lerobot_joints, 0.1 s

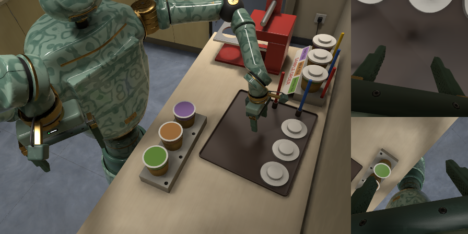R joints 148 52 -107 102 -106 137 -158, 393 -277 471, 0 0 -100, -39 -92 0, 110. L joints 96 50 -111 92 -120 73 31, 534 313 91, 16 2 -99, 10 -99 -1, 74. Torso joints 338. Base. Camera 794 -328 936, -49 42 -77, 74 66 -11
{"right_j1.pos": 147.9, "right_j2.pos": 52.2, "right_j3.pos": -107.0, "right_j4.pos": 102.2, "right_j5.pos": -106.4, "right_j6.pos": 136.9, "right_j7.pos": -157.9, "right_grip.pos": 100, "left_j1.pos": 96.1, "left_j2.pos": 50.4, "left_j3.pos": -111.3, "left_j4.pos": 91.9, "left_j5.pos": -119.8, "left_j6.pos": 73.5, "left_j7.pos": 30.6, "left_grip.pos": 67, "t1.pos": 338.5, "forward.pos": 0.0, "left.pos": 0.0, "turn_left.pos": 0.0}

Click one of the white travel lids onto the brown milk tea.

{"right_j1.pos": 147.9, "right_j2.pos": 52.1, "right_j3.pos": -107.0, "right_j4.pos": 102.2, "right_j5.pos": -106.4, "right_j6.pos": 136.9, "right_j7.pos": -157.9, "right_grip.pos": 100, "left_j1.pos": 93.1, "left_j2.pos": 47.6, "left_j3.pos": -109.5, "left_j4.pos": 77.7, "left_j5.pos": -115.0, "left_j6.pos": 71.1, "left_j7.pos": 23.2, "left_grip.pos": 67, "t1.pos": 338.5, "forward.pos": 0.0, "left.pos": 0.0, "turn_left.pos": 0.0}
